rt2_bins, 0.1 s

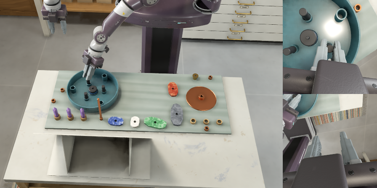R 266 -489 1031, 0 0 -100, 0 -100 0, 42. L 353 -374 823, 33 -33 -88, -70 -72 0, 15. Base. Camera 1348 -105 1972, -62 -1 -79, -3 100 2

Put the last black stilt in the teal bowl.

0 128 128 128 128 128 128 142 128 129 127 128 128 128 254 128 128 128
